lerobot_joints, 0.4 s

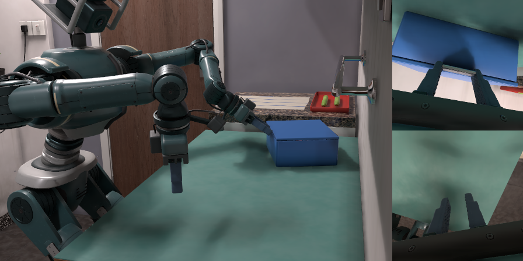R joints 105 64 -99 86 -72 94 -2, 471 -365 144, -7 19 -98, 41 -89 -21, 26. L joints 105 53 -121 122 -148 74 -75, 531 270 95, 76 25 -60, -32 95 -1, 50. Torso joints 310. Base. Camera 800 -1139 469, -33 91 -25, 94 33 -4
{"right_j1.pos": 104.7, "right_j2.pos": 63.8, "right_j3.pos": -99.1, "right_j4.pos": 85.9, "right_j5.pos": -71.9, "right_j6.pos": 93.9, "right_j7.pos": -1.9, "right_grip.pos": 24, "left_j1.pos": 105.4, "left_j2.pos": 53.1, "left_j3.pos": -121.4, "left_j4.pos": 122.1, "left_j5.pos": -148.2, "left_j6.pos": 73.9, "left_j7.pos": -75.0, "left_grip.pos": 45, "t1.pos": 310.1, "forward.pos": 0.0, "left.pos": 0.0, "turn_left.pos": 0.0}

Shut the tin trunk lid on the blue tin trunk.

{"right_j1.pos": 104.7, "right_j2.pos": 63.7, "right_j3.pos": -99.1, "right_j4.pos": 85.9, "right_j5.pos": -71.9, "right_j6.pos": 94.0, "right_j7.pos": -1.9, "right_grip.pos": 24, "left_j1.pos": 105.3, "left_j2.pos": 53.2, "left_j3.pos": -121.3, "left_j4.pos": 121.9, "left_j5.pos": -147.3, "left_j6.pos": 73.4, "left_j7.pos": -75.2, "left_grip.pos": 54, "t1.pos": 310.0, "forward.pos": 0.1, "left.pos": 0.0, "turn_left.pos": 0.0}
